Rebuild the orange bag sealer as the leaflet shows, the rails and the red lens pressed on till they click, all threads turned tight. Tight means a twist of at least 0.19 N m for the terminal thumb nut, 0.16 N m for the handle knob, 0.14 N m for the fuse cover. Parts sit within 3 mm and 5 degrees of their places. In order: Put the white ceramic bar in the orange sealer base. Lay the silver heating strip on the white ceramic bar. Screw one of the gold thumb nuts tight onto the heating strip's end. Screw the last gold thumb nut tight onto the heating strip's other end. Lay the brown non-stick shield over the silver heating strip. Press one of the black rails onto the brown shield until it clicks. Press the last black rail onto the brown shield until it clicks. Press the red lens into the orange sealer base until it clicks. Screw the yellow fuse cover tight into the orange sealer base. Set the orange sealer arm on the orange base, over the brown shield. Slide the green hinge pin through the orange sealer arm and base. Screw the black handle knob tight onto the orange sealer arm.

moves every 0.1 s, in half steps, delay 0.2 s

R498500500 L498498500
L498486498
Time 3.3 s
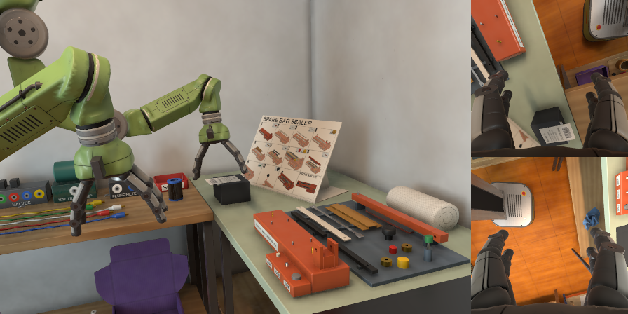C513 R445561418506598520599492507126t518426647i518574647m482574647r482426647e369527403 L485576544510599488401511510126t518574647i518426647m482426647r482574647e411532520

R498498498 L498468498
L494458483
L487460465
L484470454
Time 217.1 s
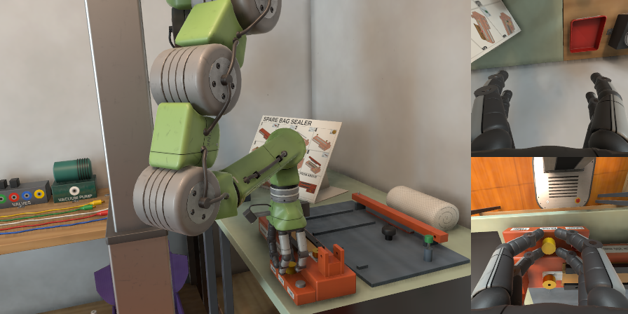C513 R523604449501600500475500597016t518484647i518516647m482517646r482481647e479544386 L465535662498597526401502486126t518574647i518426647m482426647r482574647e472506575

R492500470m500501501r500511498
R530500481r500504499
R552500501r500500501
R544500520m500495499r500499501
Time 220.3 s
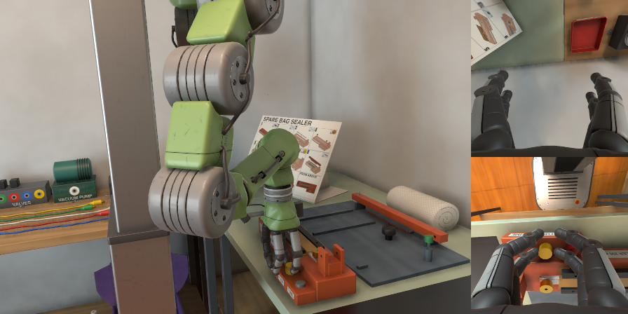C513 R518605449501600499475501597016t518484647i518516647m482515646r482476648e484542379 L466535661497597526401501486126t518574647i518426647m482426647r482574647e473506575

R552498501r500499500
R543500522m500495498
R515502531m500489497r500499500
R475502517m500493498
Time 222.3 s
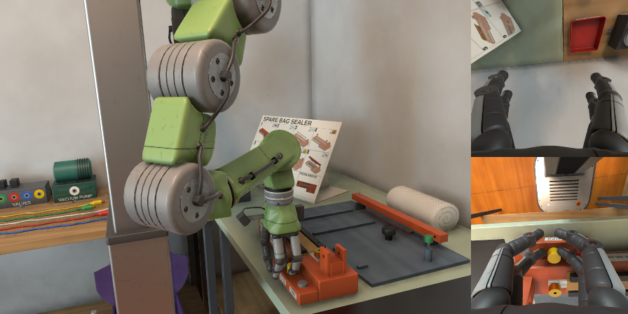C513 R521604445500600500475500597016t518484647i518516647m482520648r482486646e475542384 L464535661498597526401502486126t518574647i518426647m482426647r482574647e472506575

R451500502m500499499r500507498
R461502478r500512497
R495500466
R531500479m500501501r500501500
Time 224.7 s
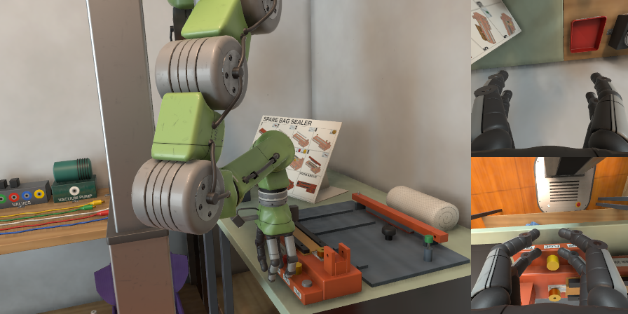C513 R516605444500600500475500597029t518477647i518522647m482522646r482478646e479539377 L465535661498597526401501486126t518574647i518426647m482426647r482574647e473506575

R520502503500476500500
R524502504500472500500
R524502504500470500500
R520500503500474500500
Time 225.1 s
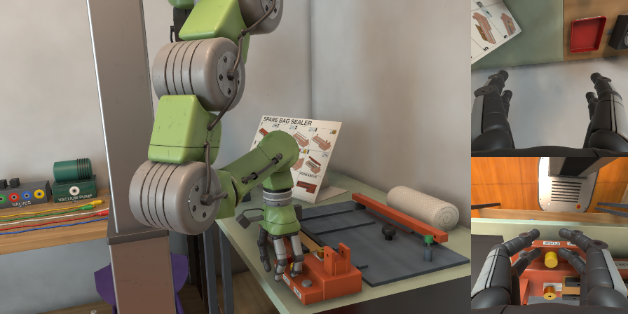C513 R519605445500600500463500593030t518477647i518523647m482522646r482477646e477541380 L465535661498597526401501486126t518574647i518426647m482426647r482574647e473506575

R515500501500484500500
R509500499500490500500
R505500498500494500500
hold
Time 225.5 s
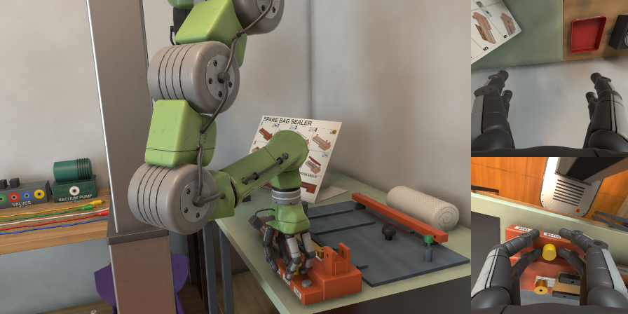C513 R523605446500600500447500585030t518477647i518523647m482522646r482477646e475542386 L465535661498597526401501486126t518574647i518426647m482426647r482574647e473506575

hold
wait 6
R500502500t500506500i500494500m500495500r500505500
R498502499t500511500i500489500m500489500r500511500
Rt500505499i500493498m500493498r500507498
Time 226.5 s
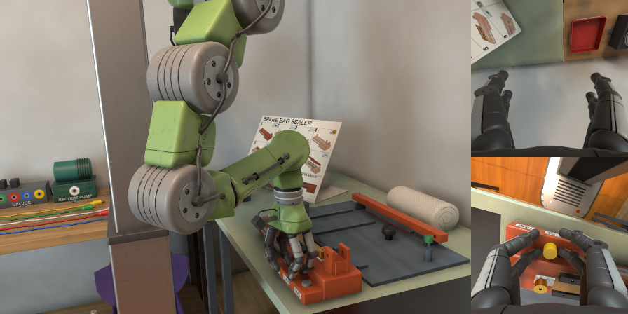C513 R524605446500600500445500583030t518477647i518523647m482522646r482477646e475543387 L465535661498597526401501486126t518574647i518426647m482426647r482574647e473506575

Rt500514493i500477489m500476489r500524489
Rt500525484i500463475m500459474r500541474
Rt500531478i500459466m500450461r500550461
R500498500500510500500t500523484i500470476m500453465r500547465
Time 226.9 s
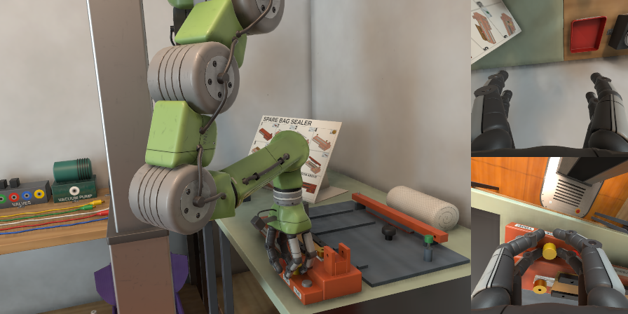C513 R524605446500600500445500583005t518488644i518510643m482517646r482482646e475543386 L465535661498597526401501486126t518574647i518426647m482426647r482574647e473506575

R497498501500522500500t500517489i500478485m500459474r500541474
R497498501500528500500t500510493i500485491m500467481r500534481
R497498501500528500500t500504497i500494497m500475488r500526488
R497498503500528500500t500498500i500503501m500484493r500517493
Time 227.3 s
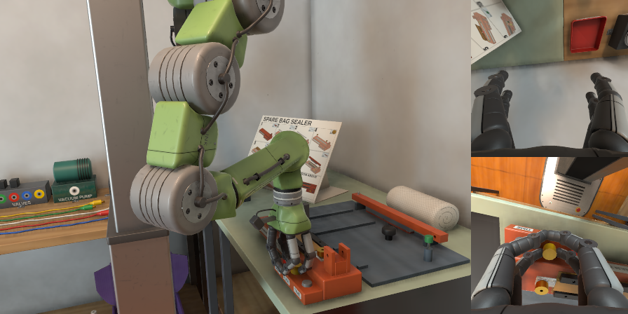C513 R524606447500600500451500587000t518493641i518502639m482517646r482483645e476543386 L465535661498597526401501486126t518574647i518426647m482426647r482574647e473506575

R497498503502530501500t500491503i500512505m500493498r500507498
R499500502503530499500t500489504i500515506m500498499r500503499
R499500502501526498500t500498500i500503501m500488495r500513495
R499500502500516500500t500519491i500476486m500467482r500534482
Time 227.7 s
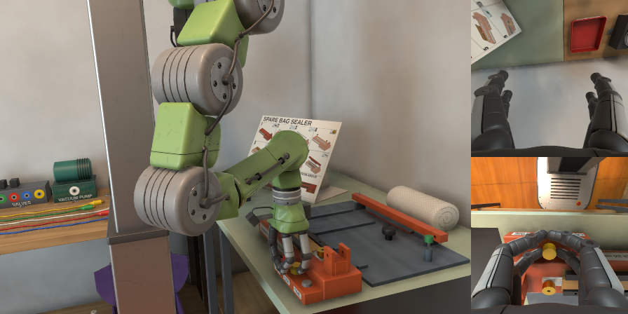C513 R523605448500600500471500596002t518489642i518506641m482517646r482482646e477543386 L465535661498597526401501486126t518574647i518426647m482426647r482574647e473506575

Rt500533480i500458468m500452465r500549465
Rt500527483i500465472m500451463r500550462
R499498497t500518488i500475482m500456470r500545469
Rt500512493i500483490m500463479r500538478
